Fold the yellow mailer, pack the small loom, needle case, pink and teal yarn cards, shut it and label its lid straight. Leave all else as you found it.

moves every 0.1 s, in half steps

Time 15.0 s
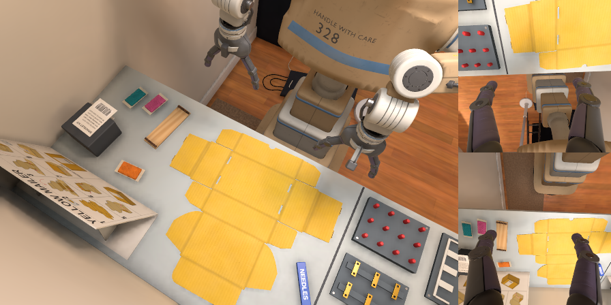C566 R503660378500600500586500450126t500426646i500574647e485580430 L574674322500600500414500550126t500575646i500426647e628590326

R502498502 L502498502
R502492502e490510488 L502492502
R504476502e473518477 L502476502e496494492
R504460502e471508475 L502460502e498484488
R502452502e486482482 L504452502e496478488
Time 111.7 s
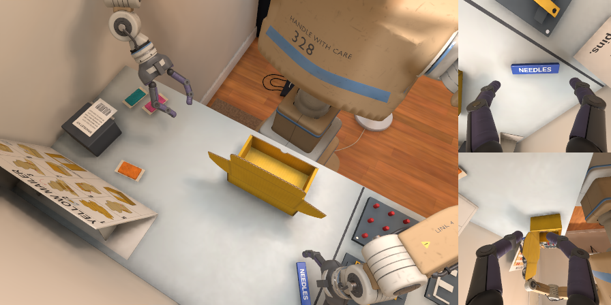C566 R468675362547574452572499570040t500472646i500528647e446612451 L552701251480598500505501400120t500569646i500432646e610612280

hold
hold
L502524500500502500500
L502548498
L502552498
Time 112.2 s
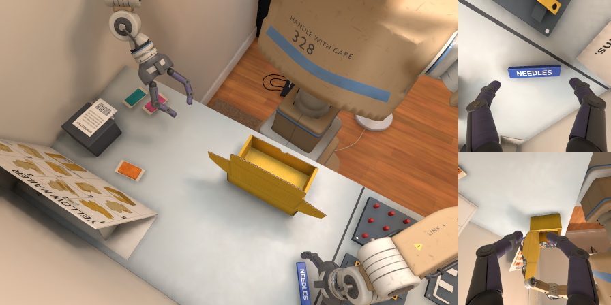C566 R468675362548574452572499570040t500472646i500528647e446612451 L551706250480598500503501400120t500569646i500432646e608615280

L502540500
L504528502
L504518502
L502508502
hold
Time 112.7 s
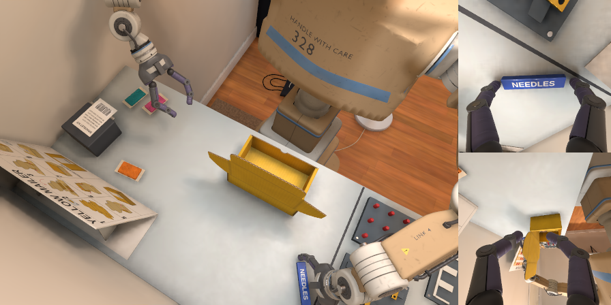C566 R468675362547574452572499570040t500472646i500528647e446612451 L551714250480598500503500400120t500569646i500432646e607620280

hold
Lt500494500i500505500
hold
Lt500495500i500505500
L504498502t500498500i500505500
Li500505500
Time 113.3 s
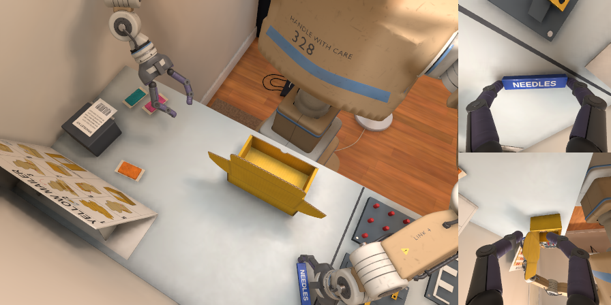C566 R468675362548574452572499570040t500472646i500528647e446612451 L551714250479598500503500400108t500563646i500438646e607620280

Lt500501501i500502501
Lt500497502i500506502
Lt500492502i500512502
Lt500491501i500513501
Lt500490501i500514501
Lt500490501i500514501
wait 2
L502474502
L504448504
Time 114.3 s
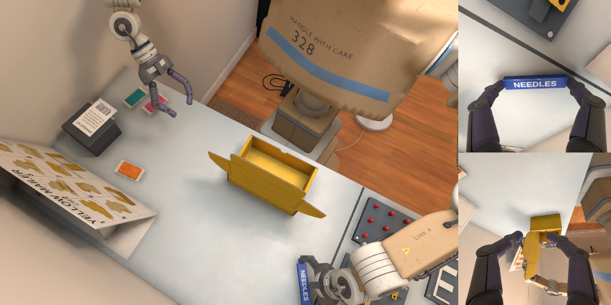C566 R468675362548574452572499570040t500472646i500528647e446612451 L551712250480598500503500400104t500562647i500441647e607619280

L514416510500494500500
L532402521500486500500e544432497
L561414539502476498500e576440494
L589442556502468496500e598462496
L608466572502460496500
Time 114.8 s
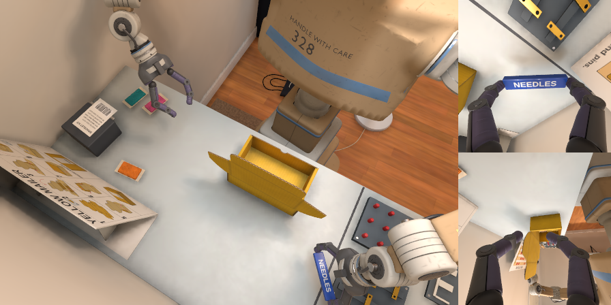C566 R468675362548574452572499570040t500472646i500528647e446612451 L562693257481598496519500402104t500562647i500441647e624606279

L612478587502454498500
L598486608502450498500
L575494622502448498500e550496509
L545498621502450498500e500486502
L517500616502452498500e450468497
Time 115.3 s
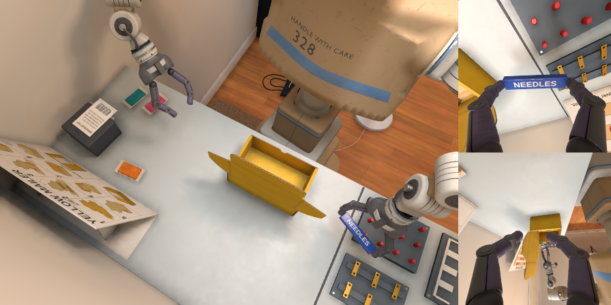C566 R469675362548574452572499570040t500472646i500528647e446612451 L583690283484598488558499418104t500562647i500441647e643604280

L474498605502456500500e390452500
L436496591502462500500e348454509
L406494586502468500500e327464528
L390494585500474500500
L390496575500480502500
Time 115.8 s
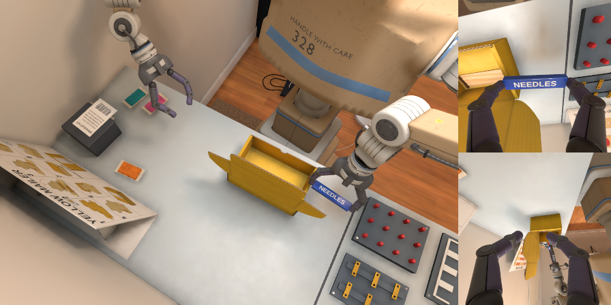C566 R468675362548574452572499570040t500472646i500528647e446611451 L566689306489598483581499441104t500562647i500441647e606594285

L393496560500486502500
L399496544502490502500
L401498536502492502500e421498558
L411498530500494504500e435488559
L427496524e449492553
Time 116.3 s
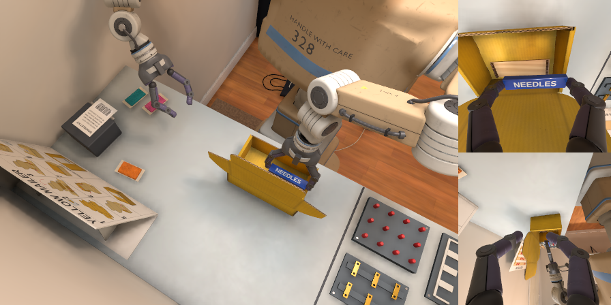C566 R468675362547574452572499570040t500472646i500528647e446611451 L539689318490598482586499449104t500561647i500441647e581593301

L460498513500498502500
L486498502
L502498498
hold
hold
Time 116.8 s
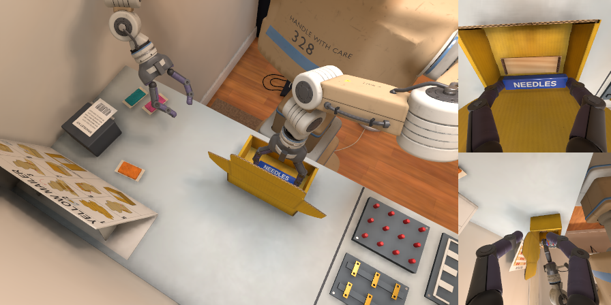C566 R468675362548574452572499570040t500472646i500528647e446612451 L534689319490598482587500450104t500561647i500441647e578593304

hold
hold
hold
L504496498
hold
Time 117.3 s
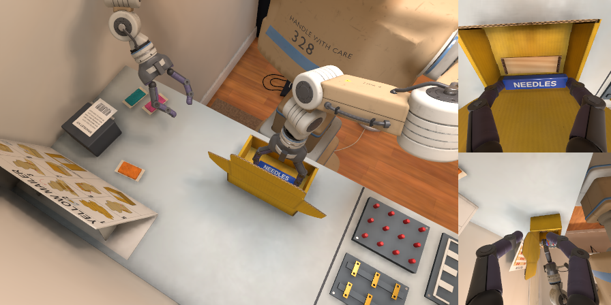C566 R468675362548574452572499570040t500472646i500528647e446612451 L533689319490598482587500450104t500561647i500441647e578593304

hold
hold
L498530494
L492560486
L490572482
L492568482
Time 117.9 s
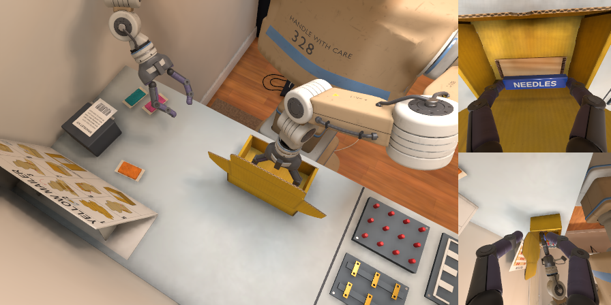C566 R468675362548574452572499570040t500472646i500528647e446612451 L532699317490598482587500450104t500561647i500441647e575601303

L494560484
L496546488
L496532490
L498522492t500493501i500511501
L500512496t500498500i500504500e496508502
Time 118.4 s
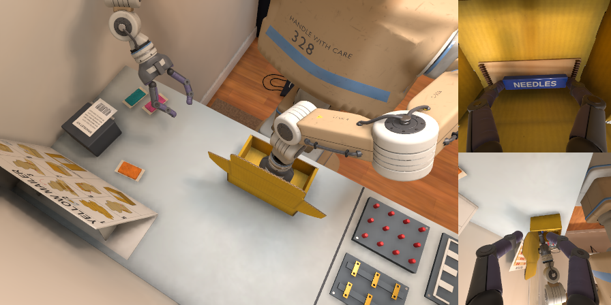C566 R468675362548574452572499570040t500472646i500528647e446612451 L530711314490598482587500450104t500562647i500441647e573610302

Lt500501500i500499500e496500504
Lt500503500i500497500
L504496500t500503500i500497500
hold
hold
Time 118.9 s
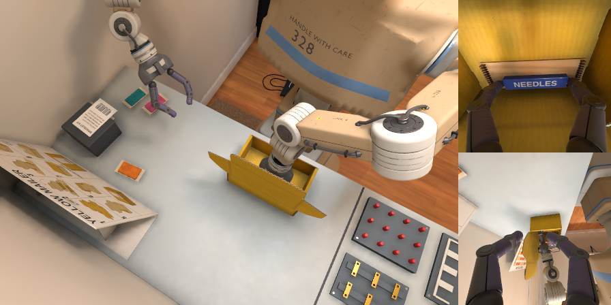C566 R468675362548574452572499570040t500472646i500528647e446611451 L530711313490598482587500450111t500565646i500437647e573610303

Lt500501500
hold
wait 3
L504482502
L504462504
L508442512i500499500
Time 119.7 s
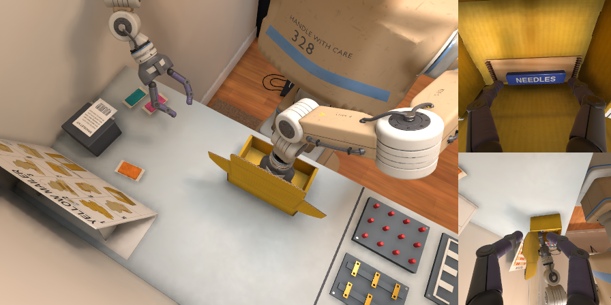C566 R468675362548574452572499570040t500472646i500528647e446611451 L530707314490598482587500450112t500566646i500437647e574607303

L514430522i500498500
L523420533
L527420539e512438516
L521450528e506460514
L510480512
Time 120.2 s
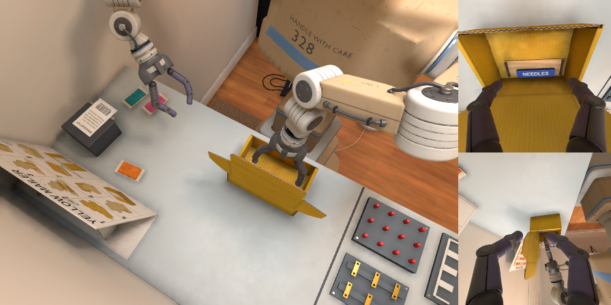C566 R468675362548574452572499570040t500472646i500528647e446611451 L534691321489598482587500450114t500566646i500435647e577594304

hold
L502498500500500500500
hold
B499500501
B495500511
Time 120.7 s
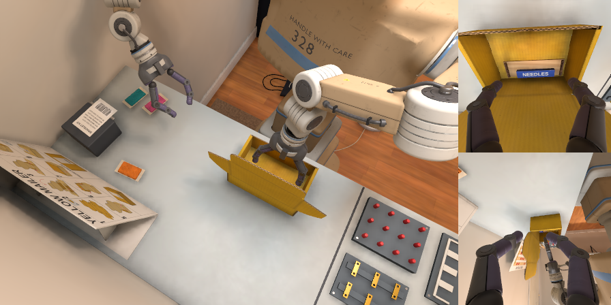C566 R468675362548574452572499570040t500472646i500528647e446611451 L534691321490598482587500450114t500566646i500435647e577594305

B487499528
B480498543
L506496502 B478497547
B482498538
B490499522
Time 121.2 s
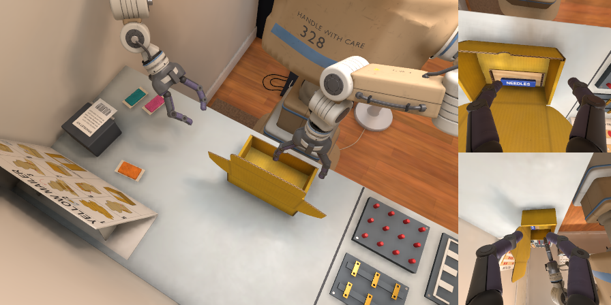C566 R479674356554574459561499579040t500472646i500528647e445611441 L550690325492598481593500462114t500566646i500435647e593594313

hold
hold
hold
hold
R498504512518522502500t500497500i500503500 L541480477504530510500t500496500i500503500
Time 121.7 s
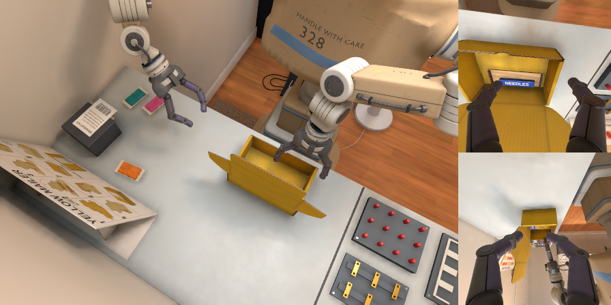C566 R479675355553574459562498578040t500471646i500528647e445611440 L550690324492598481592500461114t500566646i500435647e595594314

R488516518536544503500t500493500i500507500 L577464446510560520500t500487500i500512500
R488522520546564507500 L602456428509580530500e726488411
R489524522548574509500 L604458428505584534500t500492500i500511500e745510444
R485522524542572509500 L583464444499574530500t500496500i500511500e706530477
R483520522532564509500 L557472459497562526500t500496500i500512500e654538499
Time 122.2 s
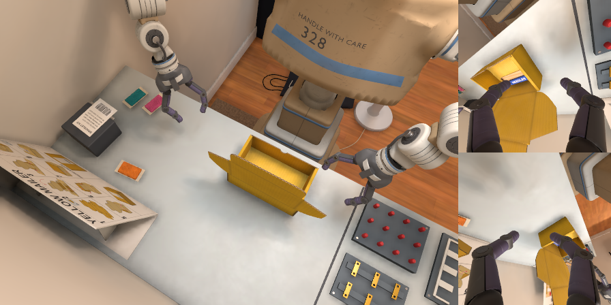C566 R474681361527591468595482527053t500465646i500534647e445609437 L572681308461592501546521414083t500552647i500452647e645594298

R482520520524556509500 L539482467494552520500t500495500i500512500e606536508
R484520518522556509500 L537484467492548520500t500492500i500512500e586528516
R481524526524570511500 L547484459487562526500t500492500i500512500
R475530535522586517500 L555480449481578536500t500492500i500511500
R467534543518586518500e505492462 L557480447477580543500t500493500i500505500
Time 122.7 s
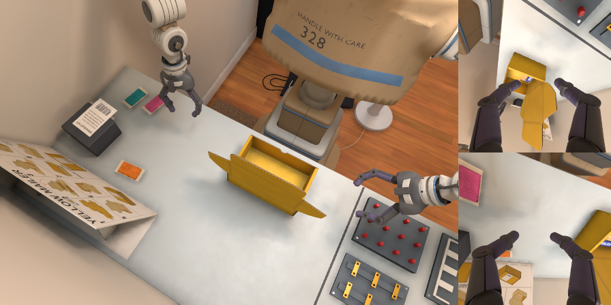C566 R467689368499598478593493463053t500465646i500535647e446606430 L583676298444581519488515402055t500541646i500469647e671604303

R461532547510574516500 L549482455477570541500t500489500i500504500
R451528557506550510500 L529488475483542526500t500489500
R440526571502530506500 L510492492490520512500t500498499i500507499
R428522584500516502500 Lt500497500i500501500
R422520592500510502500 L498498504t500497500
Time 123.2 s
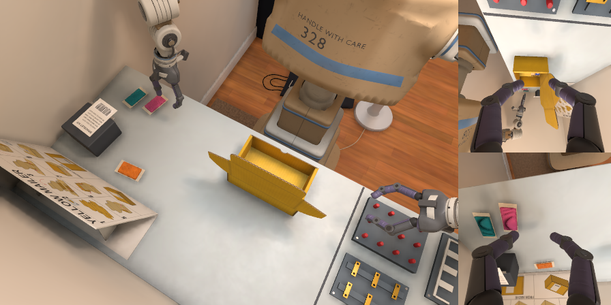C566 R452696385487598484575500434053t500465646i500535647e445611440 L588674293438573527461501408041t500531646i500474647e678608306

R436522577
R457528553500504500500
R479522526
hold
R500498502500500502500
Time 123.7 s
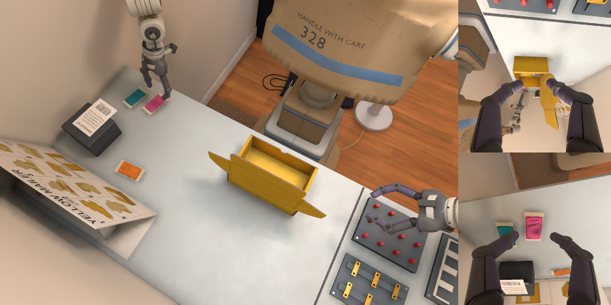C566 R443701394486598485574500433053t500465646i500535647e446617455 L588674293438574527461501408039t500529646i500472647e678608306

R502496500
hold
hold
R502498500
R504498498
hold
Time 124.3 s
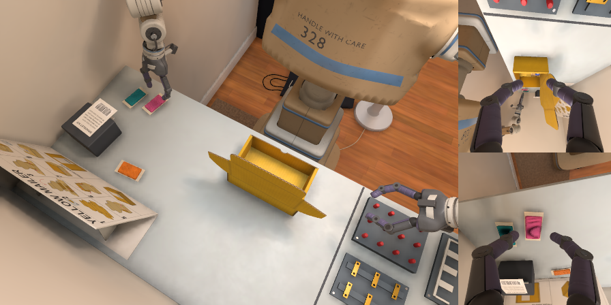C566 R444701394486598485574500433053t500465646i500535647e446617454 L588674293438574527461501408039t500529646i500472647e678608306

hold
hold
R500522500
R498548498500502500500
R498552500
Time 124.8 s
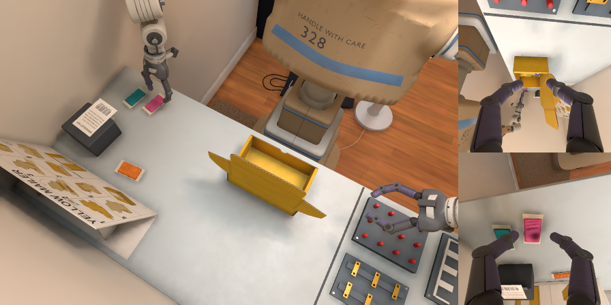C566 R443706393486598485574500432053t500465646i500535647e446618452 L588674293438574527461501408039t500529646i500472647e678608306

R500540502
R502528502
R502518502
hold
R502500502
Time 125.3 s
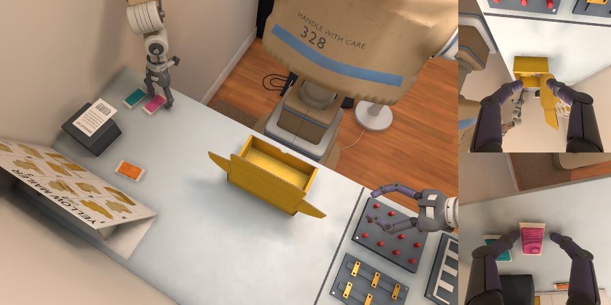C566 R443713393486598485573500432053t500465646i500534646e445620451 L588674293438574527461501408039t500529646i500472647e678608306

hold
Rt500505500i500495501
Ri500495500
Rt500505500
Rt500506500i500495500
Ri500495500
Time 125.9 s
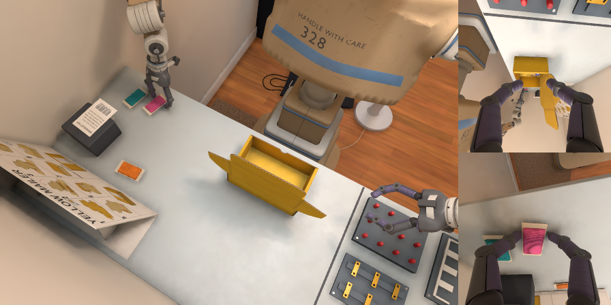C566 R443713393486598485573500432044t500470646i500530646e445620451 L588674293438574527461501408039t500529646i500472647e678608306

Rt500506500i500495500
Rt500506500i500495500
Rt500502499i500498499
Rt500506498i500491498
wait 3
R502476502
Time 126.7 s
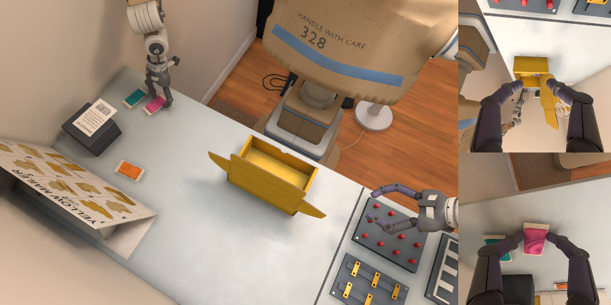C566 R443713393486598485573500432036t500475646i500527646e445620451 L588674293438574527461501408039t500529646i500472647e678608306

R504448500
R516420484500498500500
R535408465500496500500t500507498i500490498
R561426437500494500500t500508498i500489497
R582454410502492500500t500509498i500487497e495444372
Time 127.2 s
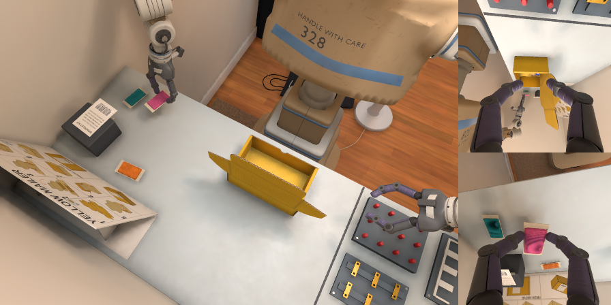C566 R452696384486598484575500434035t500475646i500527646e445614446 L588674293438574527461501408039t500529646i500472647e678608306

R592472396502490500500t500510497i500486496e507438350
R592472396500490500500t500509498i500488497e523446355
R592474404500490498500t500510497i500486496e535460369
R596476410500488498500t500508498i500488497e551458373
R602482422500488500500t500505499i500493499e561462383
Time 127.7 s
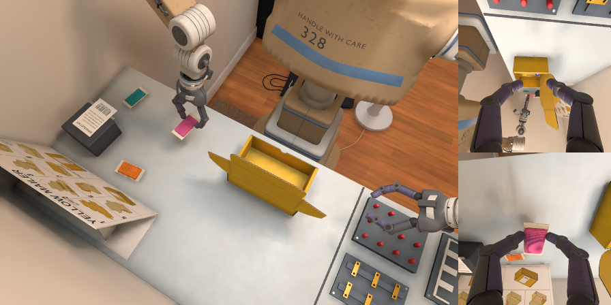C566 R476690358487598484581501442035t500475646i500527646e452601409 L588674293438574527461501408039t500529646i500472647e678608306

R614488429498488500500e571474386
R621494437498490500500e578488394
R621494443498490498500i500491498e582494406
R617496449498492498500i500492498e586498416
R615496453498494498500e592498426
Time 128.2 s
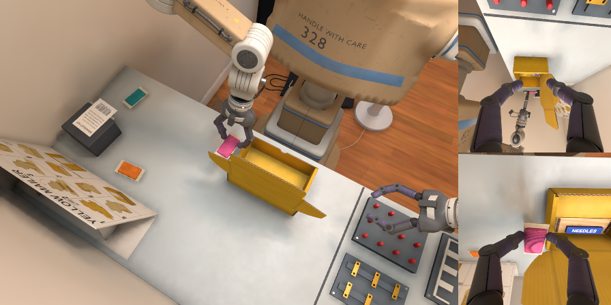C566 R506689342489598483586501448035t500475646i500527647e473596383 L588675293438574527461501408039t500529646i500472647e678607306

R611498461498496500500e601488438
R613498469496496502500e607490446
R602496478494498502500e595494460
R582498484
R548498493
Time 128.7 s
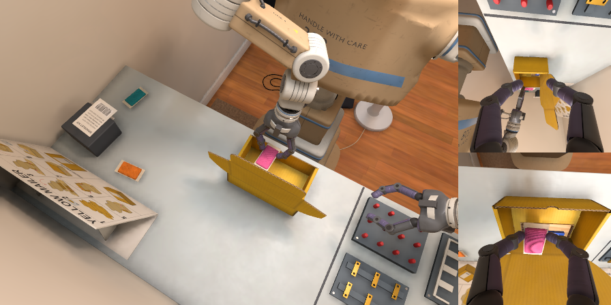C566 R532689335488597480586501450035t500475646i500527647e498594370 L588675293438574527461501408039t500529646i500472647e678608306

R516498500
R498498502498498500500
hold
hold
hold
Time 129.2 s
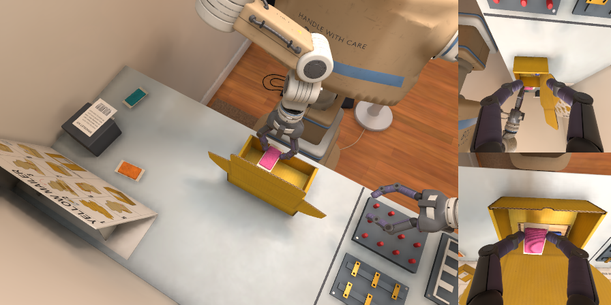C566 R533689335488597480587501450035t500475646i500527647e499595370 L588675293438574527461501408039t500529646i500472647e678608306

hold
R498496504
R496498506
hold
R498498504
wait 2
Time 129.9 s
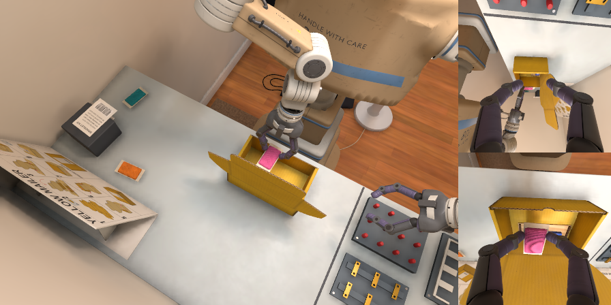C566 R532689335488597479587500450035t500475646i500527647e499595370 L588675293438574527461501408039t500529646i500472647e678608306

R502530508496500502500
R504562512492500504500
R504574510492500504500
R500570504t500506498i500490497
R496558496t500507498i500489497
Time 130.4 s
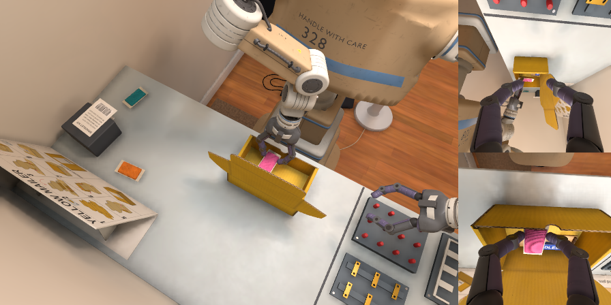C566 R533703336485596476587501450035t500475646i500527646e502605366 L588675293438574527461501408039t500529646i500472647e678608306

R492546492498500500500t500508497i500487496
R492534492t500507498i500489497
R494522496t500506499i500491498
R496510500t500502500i500497500
R500502502t500499500i500501500
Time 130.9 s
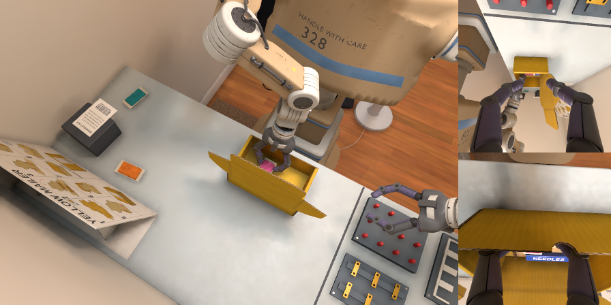C566 R532712334485596475587501450036t500475646i500527646e502612365 L588675293438574527461501408039t500529646i500472647e678608306

Rt500497500i500503500
Rt500495500i500505500
Rt500493500i500506500
Ri500503500
hold
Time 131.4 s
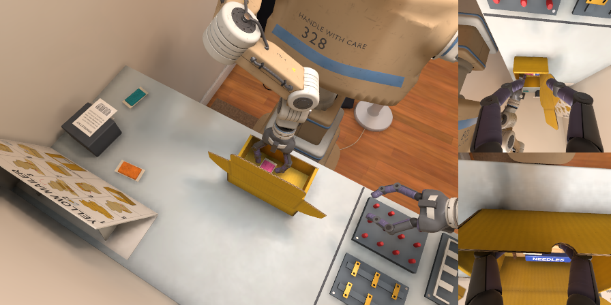C566 R532712334485596475587500450049t500467646i500533647e502612365 L588675293438574527461501408039t500529646i500472647e678608306

hold
hold
R500480504
R500458506
R504428510502500498500
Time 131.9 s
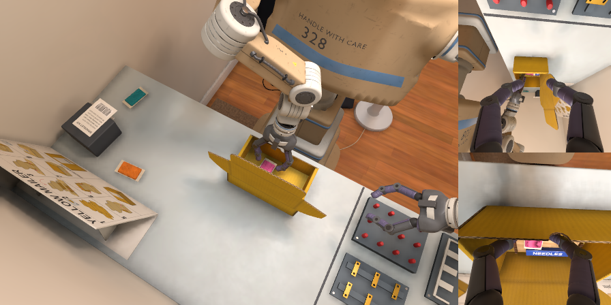C566 R532706334485596475587500450050t500466646i500533647e501609365 L588675293438574527461501408039t500529646i500472647e678608306

R504410514506500498500t500498500i500502500
R500412514508502496500
R486430514508502496500
R442456515508502496500
R396478522
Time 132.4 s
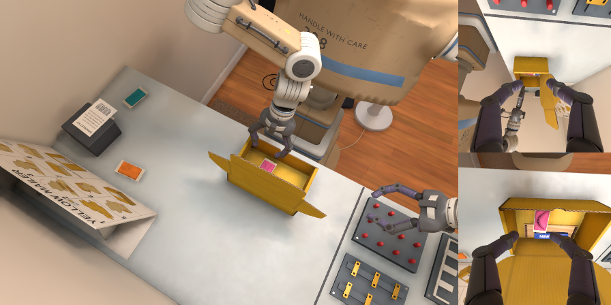C566 R525689338488597481586500449053t500465646i500534647e494597371 L589675293438574527461501408039t500529646i500472647e678608306

R369492533504502498500e389490559
R367496543e392492570
R377496551502504500500e404498574
R387498557502506500500e414504578
R393500556502506500500e424506582
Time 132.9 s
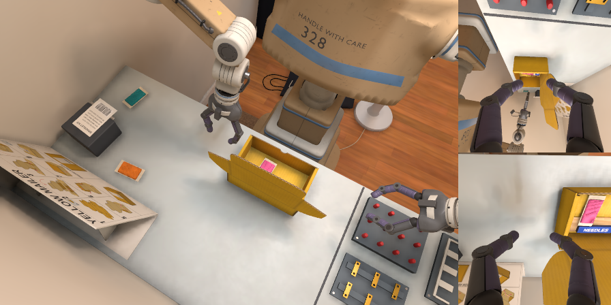C566 R493689349489598483585500447053t500465646i500534647e466595389 L588674293438574527461501408039t500529646i500472647e678607306

R393502556500506502500e430512588
R391502560500508502500e436512595
R395502562500508500500e446514599
R397500564498506500500
R400500570494506500500
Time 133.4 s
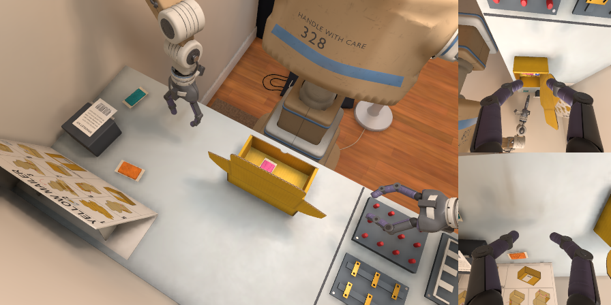C566 R466690364489598482582499442053t500465646i500534647e450599416 L588675293438574527461501408039t500529646i500472647e678608306

R402500576488506498500
R406500578486504498500
R402502582490504500500
R400500582498506500500
R394500584504508502500
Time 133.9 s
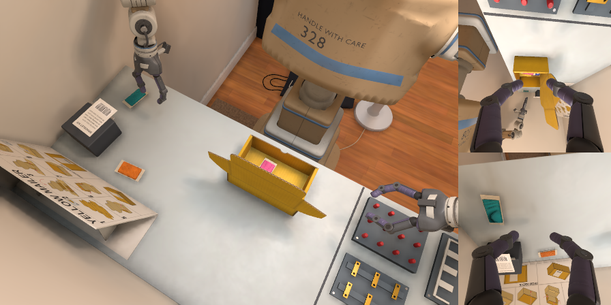C566 R440690385490596475579493439053t500465646i500534647e446612451 L588674293438574527461501408039t500529646i500472647e678608306

R394500582506508506500
R419504566508508506500
R443514547510508504500
R471540523510506502500
R488562510510502502500
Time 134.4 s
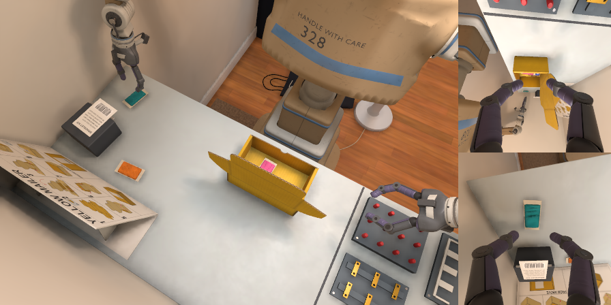C566 R423697397487598483575499434053t500464646i500534647e448617459 L588674293438574527461501408039t500529646i500472647e678608306

R498548504
hold
R502498502
hold
hold
hold
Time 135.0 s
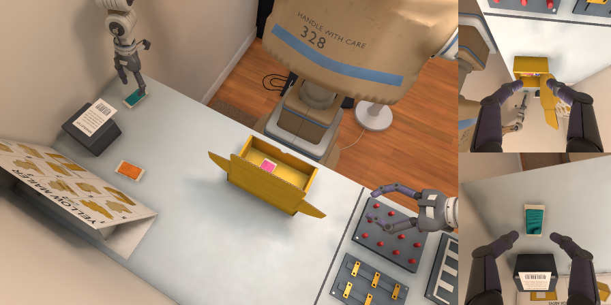C566 R423701397486598484575500434053t500464646i500534647e447617457 L588674293438574527461501408039t500529646i500472647e678608306

R502496498
R504496498
hold
hold
hold
R500522500
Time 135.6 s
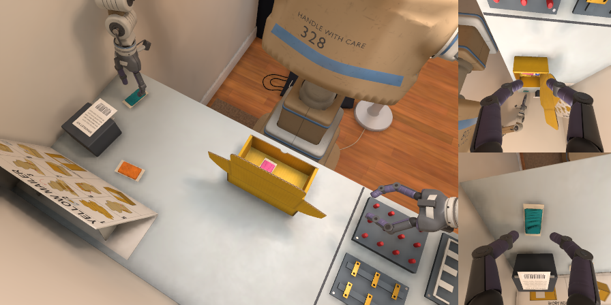C566 R423701397486598485575500434053t500464646i500534647e447617457 L588674293438574527461501408039t500529646i500472647e678608306

R500548498
R500552500
R500540500
R502526502
R502518502e498510492
